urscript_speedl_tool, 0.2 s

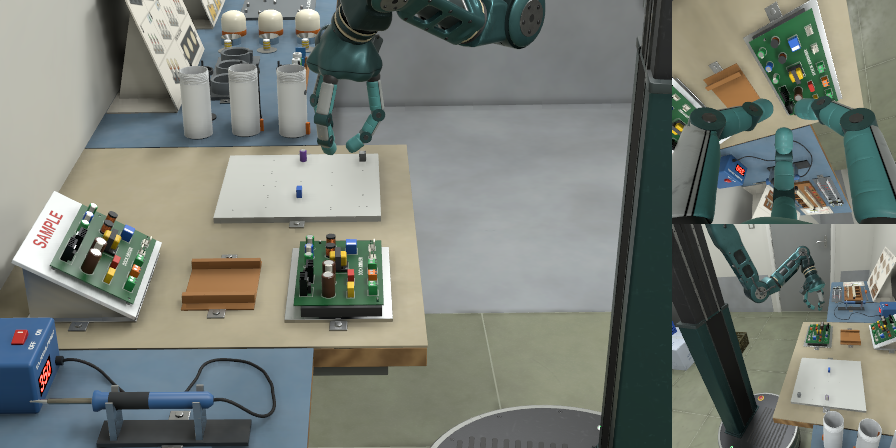R -11 557 1426, -12 99 -8, 56 0 -83, 25, tips 0 -21 153, 18 10 152, -18 10 152. Base. Camera 749, -1 43 90, 100 2 0

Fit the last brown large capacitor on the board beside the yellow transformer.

halt
